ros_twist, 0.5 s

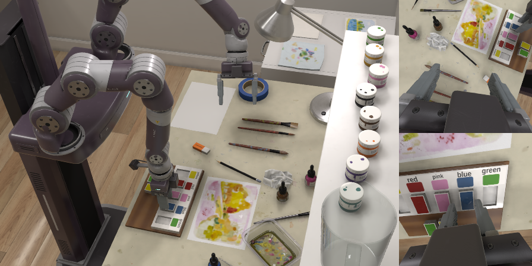R 318 -128 56, -1 0 -100, 11 -99 0, 36. L 473 171 235, 13 -51 -85, -97 -23 -1, 94. Base. Camera 853 -1153 1484, -26 66 -71, 95 30 -7

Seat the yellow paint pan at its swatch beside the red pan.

right_twist: {linear: {x: -0.034, y: 0.028, z: -0.001}, angular: {x: 0.01, y: -0.01, z: 0.70}}
right_gripper: {position: 0.054}
left_twist: {linear: {x: 0.000, y: 0.000, z: 0.000}, angular: {x: 0.00, y: 0.00, z: 0.00}}
left_gripper: {position: 0.094}
cmd_vel: {linear: {x: 0.000, y: 0.000}, angular: {z: 0.000}}
